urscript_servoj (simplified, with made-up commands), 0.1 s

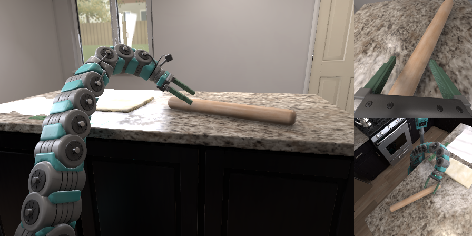R joints -27 9 -7 8 -39 32 -107, 637 176 974, 69 -46 -56, -66 -72 -21, 80. Torso joints 203. Camera 99 -583 1150, 51 82 -27, 85 -53 -1
servoj([-0.4771, 0.1497, -0.1276, 0.1451, -0.6720, 0.5545, -1.8717])
rq_move(0)
set_torso([0.203])

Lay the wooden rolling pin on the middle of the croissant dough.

servoj([-0.4726, 0.1505, -0.1243, 0.1514, -0.6673, 0.5542, -1.8454])
